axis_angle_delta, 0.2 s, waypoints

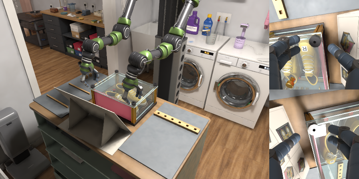R 688 -162 1060, -18 1 -98, -98 9 18, 53, tips 0 -36 145, 12 34 147, -12 34 147. L 687 165 1059, -17 5 -98, 95 -27 -18, 53, tips 0 35 145, 12 -35 147, -12 -34 147. Base. Camera 1463 703 1748, -69 -47 -55, -56 83 0

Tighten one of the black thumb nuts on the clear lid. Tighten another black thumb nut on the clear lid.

right position: -0.1 -0.1 -0.1; rotation: 0.58 -0.81 -0.13 0.3; gripper: 5.4; thumb: 0.0 0.0 0.0; index: 0.0 0.0 0.0; middle: 0.0 0.0 0.0
left position: -0.1 -0.1 -0.1; rotation: 0.26 -0.41 -0.87 0.3; gripper: 5.3; thumb: 0.0 -0.1 0.0; index: 0.0 0.0 0.0; middle: 0.0 0.0 0.0
base: 0.0 0.0 0.0
